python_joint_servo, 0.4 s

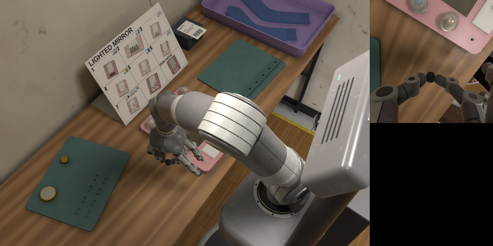R joints -73 27 -68 135 29 48 112, 423 77 127, 1 1 -100, -87 -49 -2, 14, tips 0 -22 176, 30 100 173, 0 16 178, -30 107 171. Torso joints 734. Base. Camera -56 546 1270, 38 -44 -81, -76 -65 0
arm.servo_j([-1.270, 0.480, -1.195, 2.351, 0.501, 0.846, 1.952])
arm.gripper.move(0.014)
arm.move_thumb(0.000, -0.022, 0.176)
arm.move_index(0.030, 0.100, 0.173)
arm.move_middle(0.000, 0.016, 0.178)
arm.move_ring(-0.030, 0.107, 0.171)
torso.move(0.734)
base.move(0.000, 0.000, 0.000)

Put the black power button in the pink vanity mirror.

arm.servo_j([-1.175, 0.359, -1.326, 2.497, 0.421, 0.744, 1.794])
arm.gripper.move(0.000)
arm.move_thumb(0.000, -0.016, 0.174)
arm.move_index(0.030, 0.101, 0.173)
arm.move_middle(0.000, 0.008, 0.175)
arm.move_ring(-0.030, 0.111, 0.168)
